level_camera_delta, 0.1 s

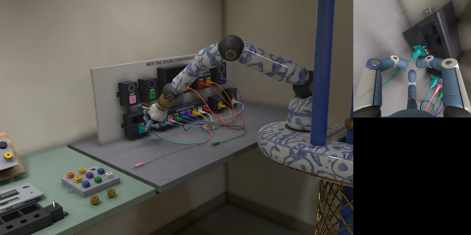R -156 455 1554, -48 73 49, 39 -33 86, 19, tips 0 -17 133, 15 8 133, -16 9 133. Base. Camera 526, -1 26 97, 100 5 0

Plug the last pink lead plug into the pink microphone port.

R510482471500483498501t500500500i500500500m500500500 B500500500
